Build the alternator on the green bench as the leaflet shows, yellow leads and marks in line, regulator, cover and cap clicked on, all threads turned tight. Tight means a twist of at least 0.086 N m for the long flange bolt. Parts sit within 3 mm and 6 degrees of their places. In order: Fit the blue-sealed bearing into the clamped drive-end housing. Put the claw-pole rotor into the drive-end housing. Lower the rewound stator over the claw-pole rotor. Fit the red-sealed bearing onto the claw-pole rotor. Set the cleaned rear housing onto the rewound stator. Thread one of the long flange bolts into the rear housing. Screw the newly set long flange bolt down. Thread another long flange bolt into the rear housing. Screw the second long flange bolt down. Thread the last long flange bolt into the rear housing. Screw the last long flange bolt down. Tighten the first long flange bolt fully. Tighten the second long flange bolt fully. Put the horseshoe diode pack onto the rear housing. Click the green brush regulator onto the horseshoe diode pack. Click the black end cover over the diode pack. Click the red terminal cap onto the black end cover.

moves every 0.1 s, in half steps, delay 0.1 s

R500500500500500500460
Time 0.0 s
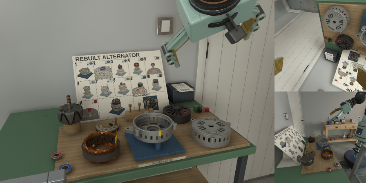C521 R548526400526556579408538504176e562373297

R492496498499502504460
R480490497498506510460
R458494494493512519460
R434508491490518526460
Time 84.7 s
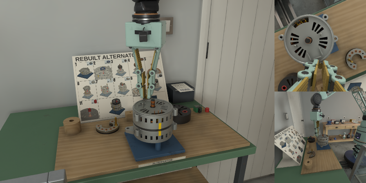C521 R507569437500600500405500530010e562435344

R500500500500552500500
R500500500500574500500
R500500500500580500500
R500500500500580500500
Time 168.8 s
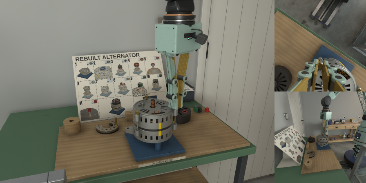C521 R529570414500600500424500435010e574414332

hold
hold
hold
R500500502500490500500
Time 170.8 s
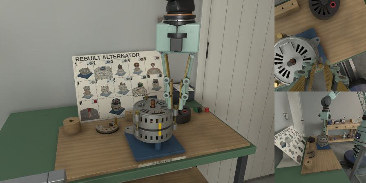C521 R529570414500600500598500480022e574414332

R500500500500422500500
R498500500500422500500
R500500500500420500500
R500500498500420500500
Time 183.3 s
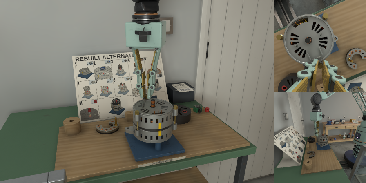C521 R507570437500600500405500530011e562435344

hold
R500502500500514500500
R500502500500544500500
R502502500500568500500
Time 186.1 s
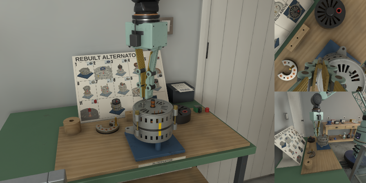C521 R507570437500600501565500424010e562435344

R500502498498580500500
R500502498500580502500
R500502498500580502500
R500502500500568500500
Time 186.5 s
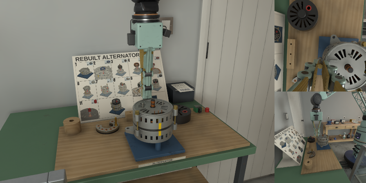C521 R507570437500600501510501401011e562435345

R500502500498536500500
hold
R500502498500502500500
hold
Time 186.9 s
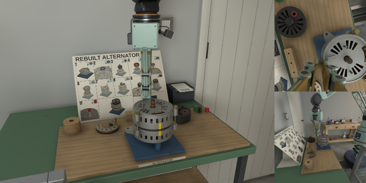C521 R507570437499600500487500401012e562435345

hold
R500502500500500500512
hold
hold
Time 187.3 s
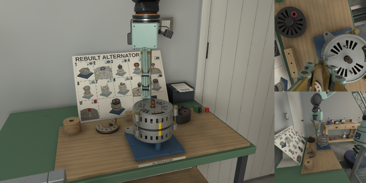C521 R507570437500600500487500401013e562435345

hold
R500498498500498500500
R500486498500492500500
R500478498500478500500
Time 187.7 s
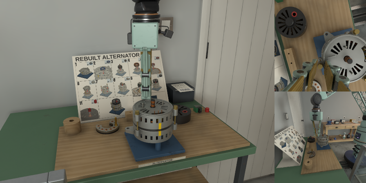C521 R507569437500600500488500401024e562435345

R499474498500454500500
R497478497500434500500
R497478493500424500500
R496478489500420500500
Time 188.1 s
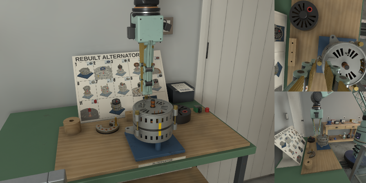C521 R507564436500600500527501404024e562433343

R495480485498418500500
R496484483499418498500
R496488481500420498500
R495488478500420500500
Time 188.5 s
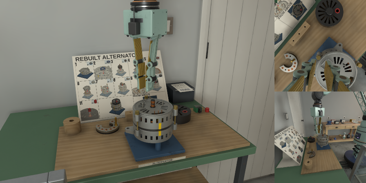C521 R506560432500600500578500438024e563430340

R493488478498418500500
R493492478498420500500
R493494476500420500500
R493496476500418500500
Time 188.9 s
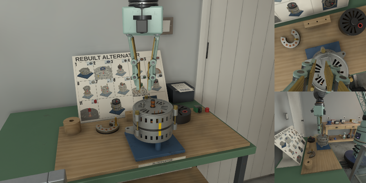C521 R504558428500600500600500495024e562426337

R491498475498420500500
R493498476498420500500
R495498476498420500500
R493500476500420500500
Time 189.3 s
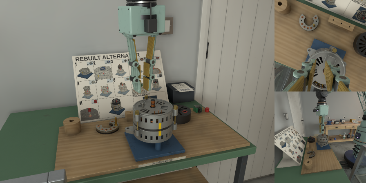C521 R503557422500600500583500555024e562423333

R491504475500420500500
R494504474498418500500
R493504476498418500500
R493504478500420500500
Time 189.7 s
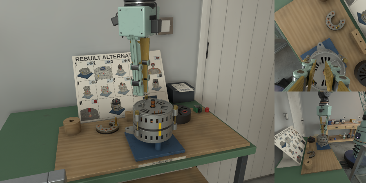C521 R501558417500600500535500594024e561420330

R495504476500420500500
R495506478500420500500
R493510478498418500500
R493512478498418500500
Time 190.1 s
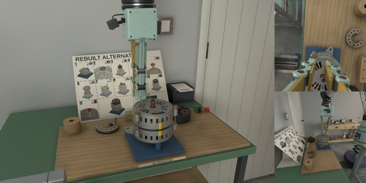C521 R500559412500600500474500596024e560418328

R494514480500420500500
R496516481500420500500
R496516483500422500500
R496516489498430500500
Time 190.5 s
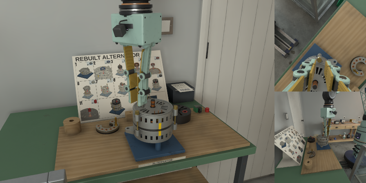C521 R499563407500600500422500563024e559417326

R498516491498440500500
R499516496500454500500
R500510498500468502500
R500504500500484502500
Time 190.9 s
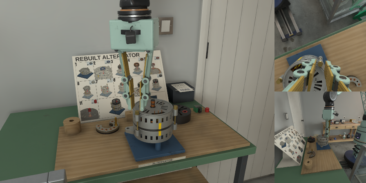C521 R498566406500600500403500525024e558418326

R500502500500496500500
hold
hold
R500506500500502500500
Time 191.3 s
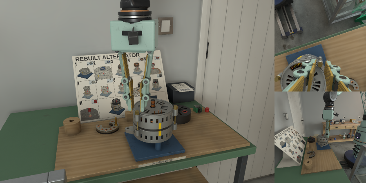C521 R498566406500600500402500521024e558418326

R500512500
R500516500
R500514500
R500508500
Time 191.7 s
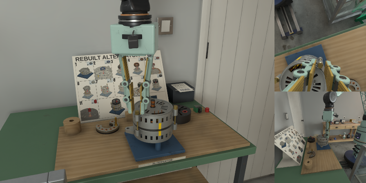C521 R498569406500600500402500522024e557419327

hold
hold
R500500500500500500476
hold
hold
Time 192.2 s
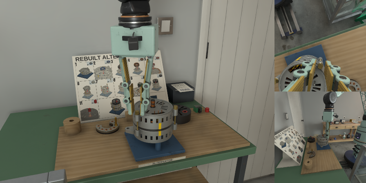C521 R498570405500600500402500522022e557420327

hold
R500498500500506500500
R500498500500534500500
R500498500500564500500
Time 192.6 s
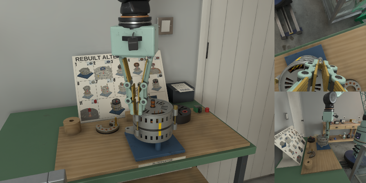C521 R498570406500600500403500523010e557420327

R500498500500576500500
R500498500500578500500
R500498500500578500500
R500498500500578500500
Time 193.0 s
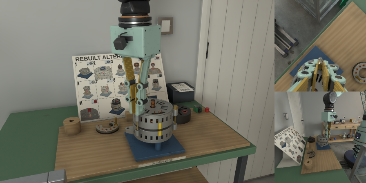C521 R498570406500600500429500570010e557420327

R500498500500578500500
R500498500500576500500
R500498500500576500500
R500498500500578500500
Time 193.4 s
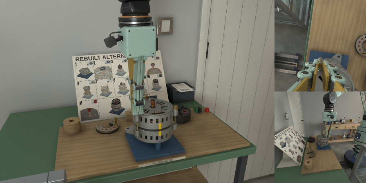C521 R498570406500600500481500598010e557420327

R500498500500578500500
R500498500500578500500
R500498500500578500500
R500498500500578500500
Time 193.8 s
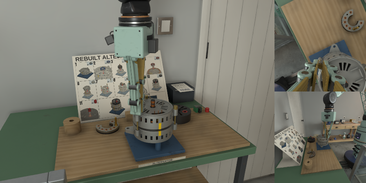C521 R498570406500600500540500592010e557420327

R500498498500578500500
R500498498500578500500
R500498498500576500500
R500498498498576500500
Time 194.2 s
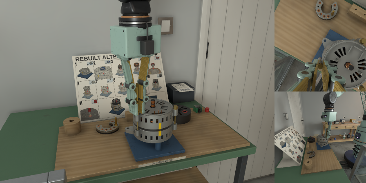C521 R498570406500600500585500552010e557420327

R500498498498578500500
R500498498500578500500
R500498498500578500500
R500498498500578500500
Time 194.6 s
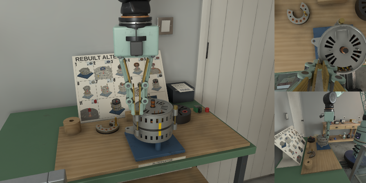C521 R498570406500600500600500495010e557420327

R500498498498578500500
R499498498498578500500
R498498500500578500500
R498498500500578500500
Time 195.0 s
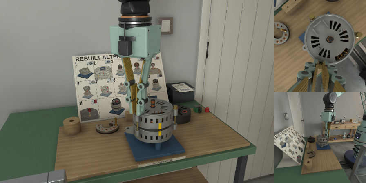C521 R498570406500600500579500439010e557420327

R500498500500578502500
R500498500500578502500
R498500500500578500500
R498500500500574498500
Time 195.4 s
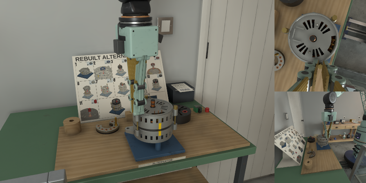C521 R498570406500600500532500405011e557420327

R500500500500546500500
hold
hold
R500500500500502498510
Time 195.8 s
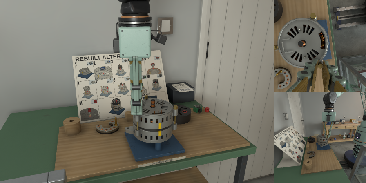C521 R498570406499600500497500400012e557420327

hold
hold
hold
hold
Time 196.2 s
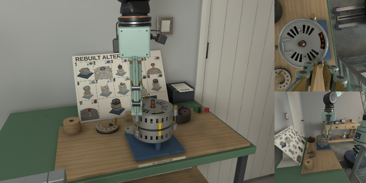C521 R498570406500600500497500400021e557420327

hold
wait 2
R500484500500494500500
R500468502502486500500
R488452516510466502500
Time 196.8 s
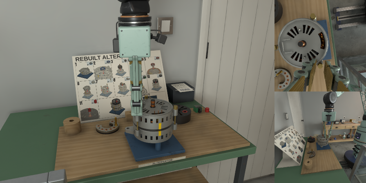C521 R498569406500600500498500400022e557419327

R476452533516444502500
R461476552521428499500
R449508566521422497500
R444534573524422493500
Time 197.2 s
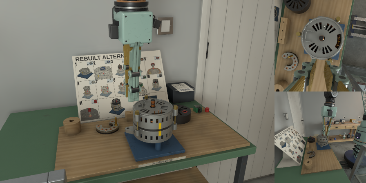C521 R493560413497599510536510407022e558416324

R448546570527422492500
R449550566529422488500
R452554565532422487500
R453558561532424485500
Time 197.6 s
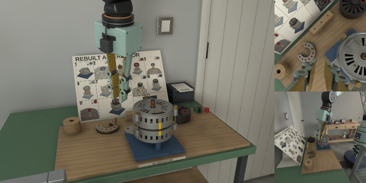C521 R482568428495597524583517447022e550427329

R455558559533428483500
R459556552529436482500
R467548544526446484500
R478536532521458489500
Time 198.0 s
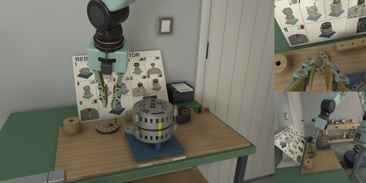C521 R472581441491592538600509501022e543438333

R485528519516472492500
R494516509511486496500
hold
R502502500502500500500
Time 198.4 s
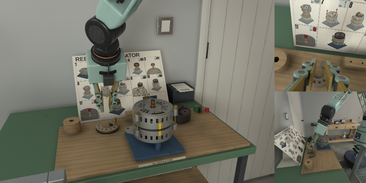C521 R468587446489588545597500525022e540443335

hold
hold
hold
hold
R500502500500500500540
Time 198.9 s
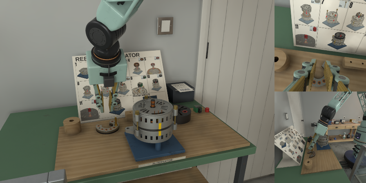C521 R469587446488588546597500525022e540442335

R500502500500500500540
R500504500500500500540
R500502500500500500540
R500502500500500500540
